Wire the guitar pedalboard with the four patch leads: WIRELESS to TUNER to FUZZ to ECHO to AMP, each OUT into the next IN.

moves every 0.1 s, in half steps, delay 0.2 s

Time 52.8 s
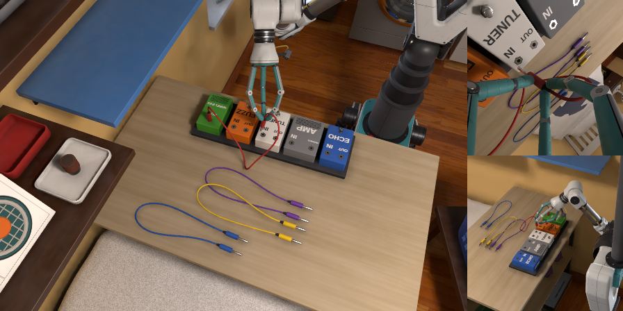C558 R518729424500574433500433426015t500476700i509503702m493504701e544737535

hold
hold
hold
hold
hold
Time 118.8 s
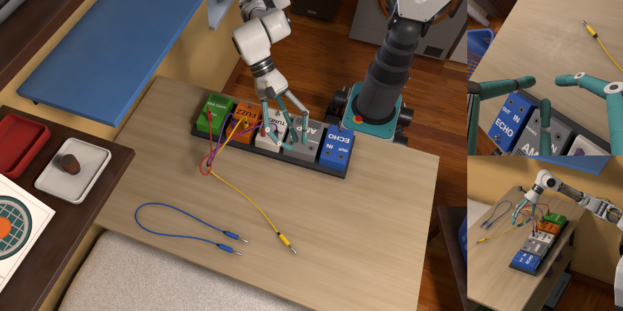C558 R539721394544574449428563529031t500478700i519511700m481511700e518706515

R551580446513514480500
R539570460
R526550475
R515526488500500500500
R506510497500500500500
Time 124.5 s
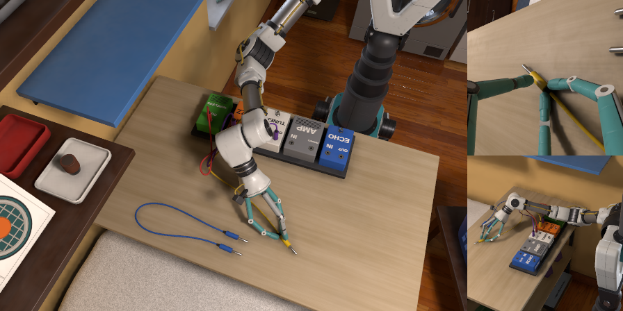C558 R527762348543570442458572556018t500475700i510505700m490505699e513723480

Ri499501500m502501500
hold
Rm503501500
Ri493499500m505500501
Ri494499501m505500501
Rm506500500
Ri491498498m508499498
Ri490498497m510498497
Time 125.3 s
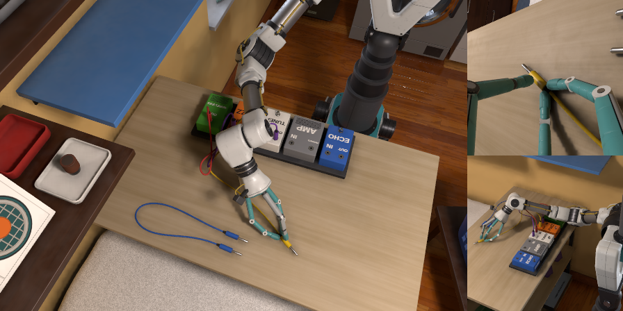C558 R527762348543570442458572556016t500475700i508504701m491505701e514723480

Ri490499497
Ri491500497m511499497
Ri491501497
Ri491502497m511500496
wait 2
R503478504
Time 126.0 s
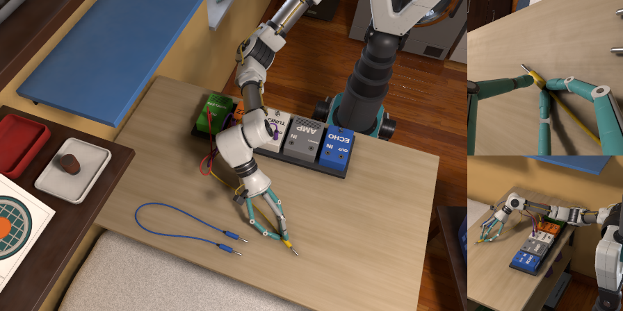C558 R527762348543570442458572556015t500475700i508504701m492504701e514723480

R503456506499498502500
R510428512492484511500
R515416519483470523500
R518416525475454534500
R519426528471446541500e468468513
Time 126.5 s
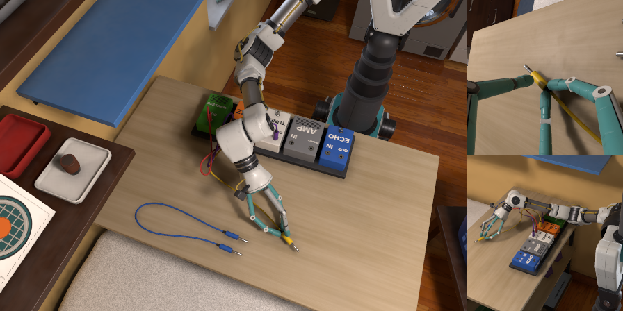C558 R528756349543570443454572552017t500475700i509506701m493505701e512721480

R522436532468440544500
R524440533467438546500
R528444537465436545500
R531446541465438545500
R531450544466438543500
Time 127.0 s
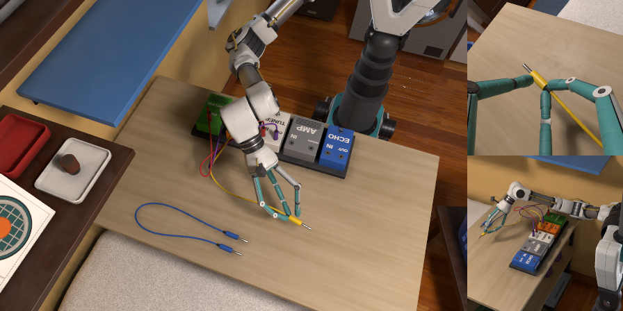C558 R532741355544571445420559512017t500475700i509506701m493505701e506716483

R532450546466438543500
R534452547466436543500
R537456551466436543500
R537460554464436542500
R537462554464436542500
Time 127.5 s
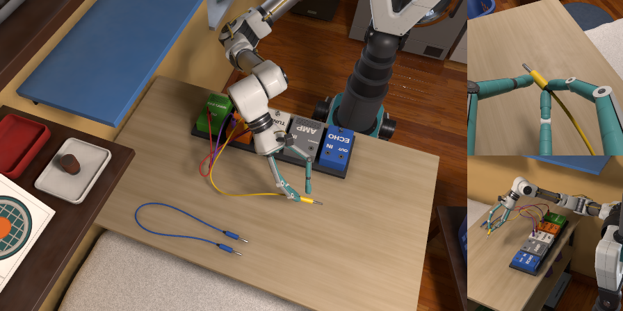C558 R538732364546572447412528462017t500475700i509506701m493505701e501712488

R537466554465436540500
R539468554465436540500
R538472556465436540500
R538474556463436540500
R538478556463436540500
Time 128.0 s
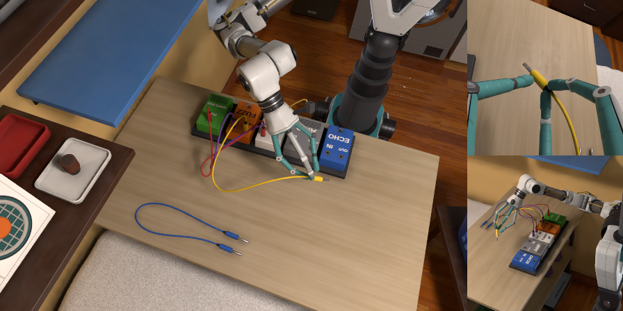C558 R545725375547572450436489424017t500475700i508506701m493505701e497709494

R536482555463436540500
R536486555463436540500
R537490554464434538500
R536494553463434537500
R535496550463434537500
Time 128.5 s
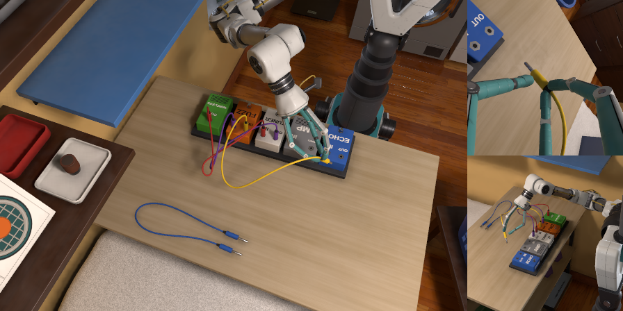C558 R553721387549573452483454413017t500475700i508506701m493505701e494707500

R531500548463434537500
R531504548463436537500e487490534
R532514551464438535500
R534524556465444532500
R531534552475460521500
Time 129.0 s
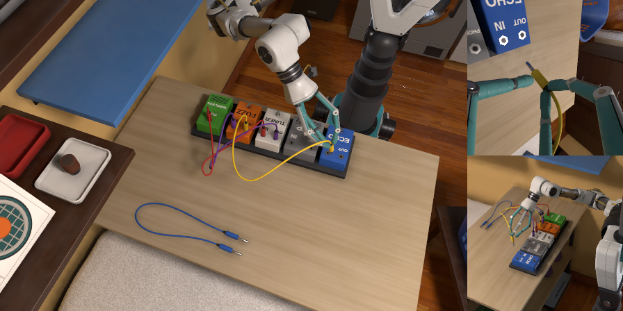C558 R559721397550574456536435433017t500475700i508506701m493505701e492706506

R526538545487476511500
R518530530
hold
hold
hold
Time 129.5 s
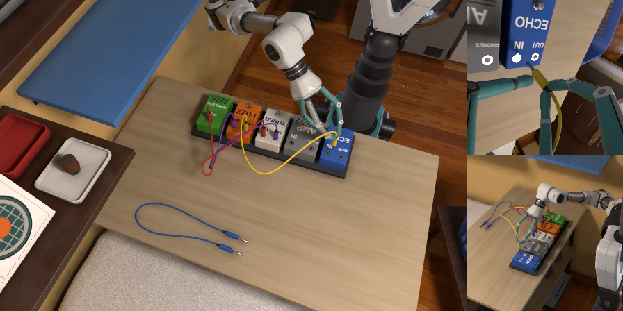C558 R564728406551574457557433452017t500475700i508506701m493505701e490706514

hold
hold
hold
hold
R503498499
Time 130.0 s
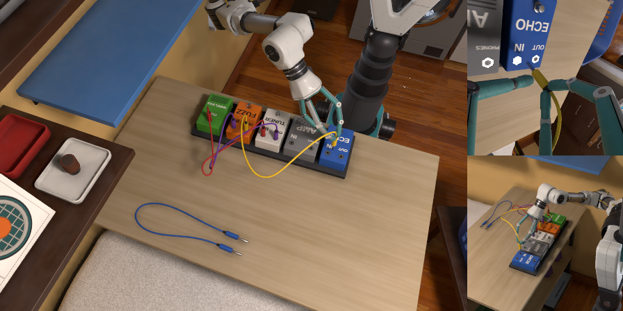C558 R564729407552574457557433452017t500475700i508506701m493505701e490707515

hold
hold
R502498501
hold
hold
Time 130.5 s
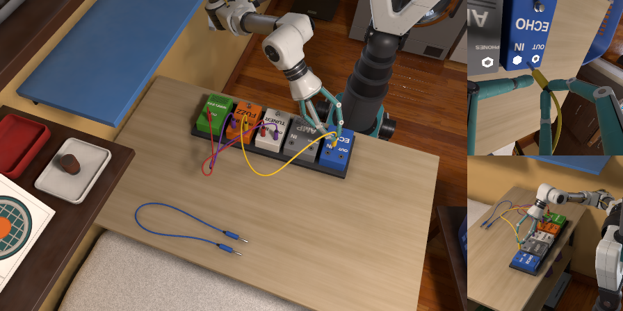C558 R564729406552574457557433452017t500475700i508506701m493505701e490707515

hold
hold
R493506501
R486512502499500502500
R486516502
R492516503
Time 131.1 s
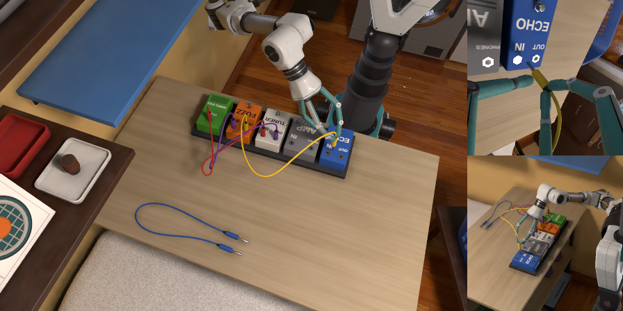C558 R564729406552574457557433452017t500475700i508506701m493505701e490707515

R499514502
R502514501
R504512502
R505512503
hold
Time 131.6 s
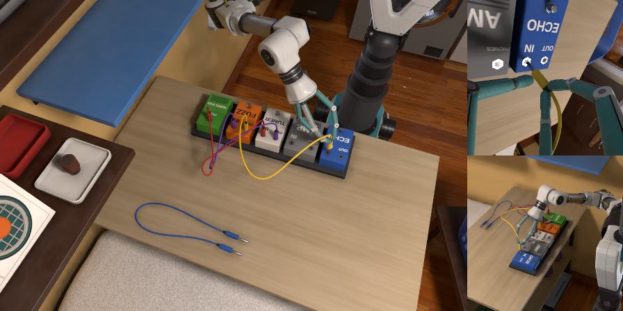C558 R562733406551575457557433452017t500475700i508506701m493505701e490707517

R505502503
hold
hold
hold
hold
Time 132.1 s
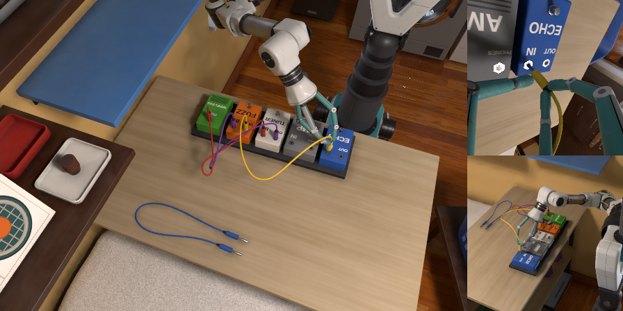C558 R562734407551575457557433452017t500475700i508506701m493505701e490708518

hold
R505504503
R508512506
R507520508
R505526507
R501530507
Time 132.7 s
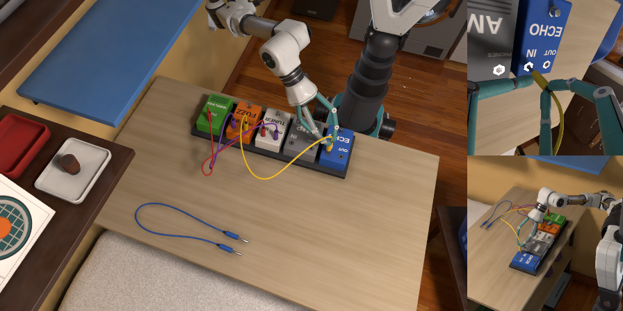C558 R562735407551574457557433452017t500475700i509507701m493505700e490708518

R499536506
R497536505
R496540507i493495498
R497540505i493492498m510490497
R501530503i492493498m510492497
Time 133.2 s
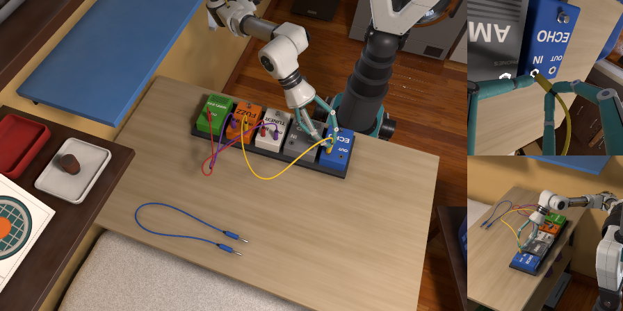C558 R562740408551574456557432453024t500475700i509514701m493512700e491709521

R506512501i491493497m509492497
R511498497i492492498
R514490494i495495499m506494498
R514484494
R511486497502500501500
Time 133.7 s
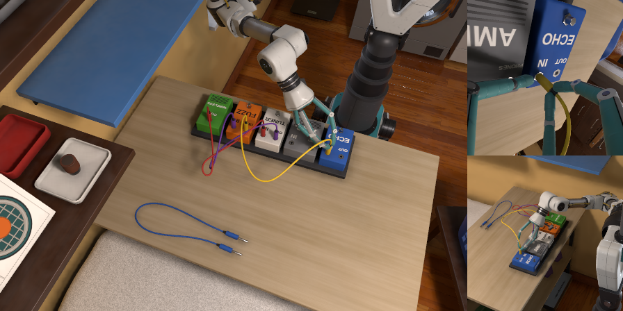C558 R562742408551574456557432453023t500475700i510513702m494511700e491710522

Ri495500499m506499498
Rm506502499
Rm506502499
Ri496499499m506501499
Ri496498499m506500499
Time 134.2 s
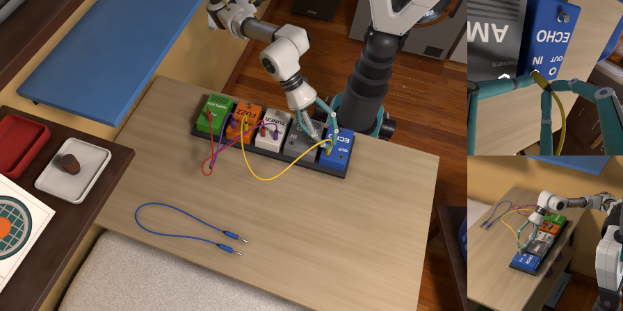C558 R563740407551575457557433452019t500475700i509510702m493506700e491710520

Ri496497499
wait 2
R492484511t500504500i509502497m487506499
R480468521501502498500t500503500i512503496m484508498
R470444527509514491500m485507498
R469426524521528482500i503501500m497502500
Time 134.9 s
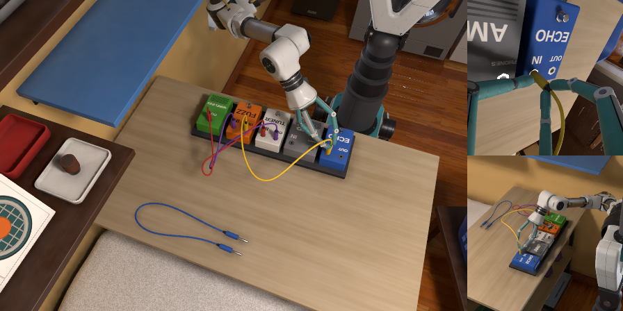C558 R563740408551574457557433452019t500477700i511508701m491506700e491710520

R477416513533542472500m502499501
R488412501541548465500
R499420481543552461500
R506430463545554462500
R513450441545554462500
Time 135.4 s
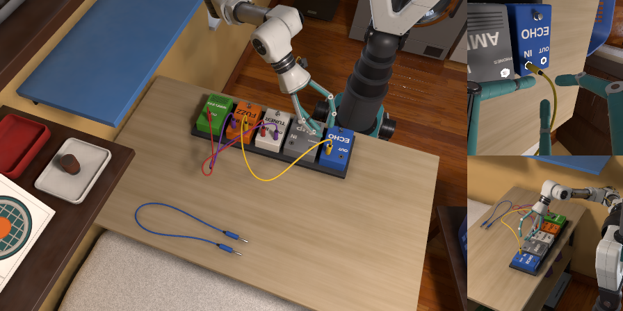C558 R557726411552574458536436433032t500478700i520511699m480511700e487702523

R514468426546554463500
R512490413545552465500
R507502409542548468500
R503508416530536477500
R499508429516522486500
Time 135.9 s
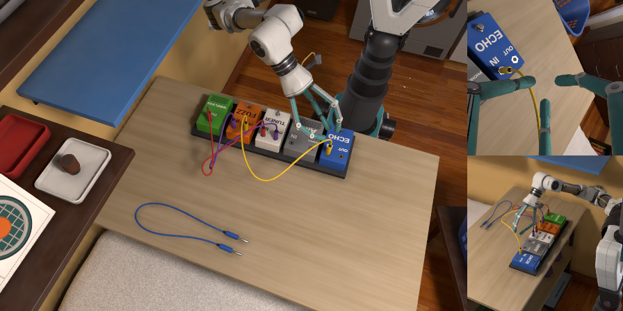C558 R559716400557572461490459410031t500478700i520511699m481511700e490702506

R498506456
R500502479
hold
hold
hold
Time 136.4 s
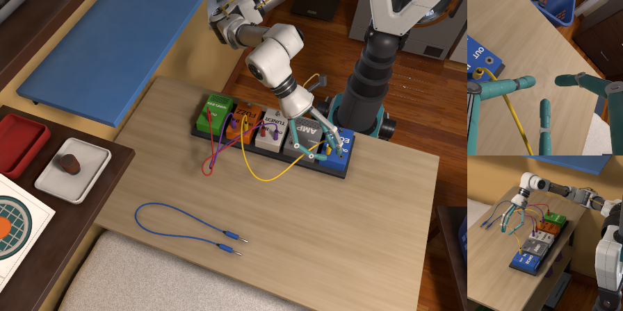C558 R558718386559571461471474408031t500478700i520511699m481511700e494704495

hold
B504498500
B514492500
B528485499
B540478499
B547474499
